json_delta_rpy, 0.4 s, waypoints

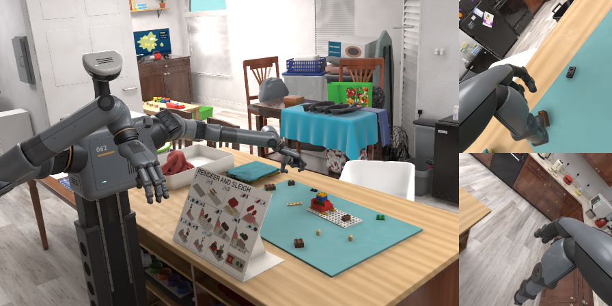R 495 -103 409, 0 0 -100, 100 0 0, 96, tips 17 -13 122, 29 106 123, 6 107 125, -18 107 121. L 68 863 81, -1 -1 -100, -42 -91 1, 28, tips 17 -16 107, 27 -77 109, 6 -44 75, -13 -40 66. Base. Camera 1560 -650 862, -76 58 -30, 63 78 -8

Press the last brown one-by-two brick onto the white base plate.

{"right": {"position": {"x": 0.6, "y": 0.2, "z": -0.3}, "thumb": {"thumb_x": 0.0, "thumb_y": 0.1, "thumb_z": 0.0}}, "left": {"position": {"x": -23.7, "y": 8.9, "z": -30.0}, "rotation": {"roll": 0.1, "pitch": 0.1, "yaw": -2.8}, "thumb": {"thumb_x": 0.1, "thumb_y": 0.1, "thumb_z": 0.0}, "index": {"index_x": -0.1, "index_y": -0.1, "index_z": -0.1}, "middle": {"middle_x": 0.0, "middle_y": 0.0, "middle_z": 0.1}, "ring": {"ring_x": -0.2, "ring_y": -0.1, "ring_z": -0.6}}, "base": {"forward": -0.7, "left": 0.0, "turn_left": 0.0}}
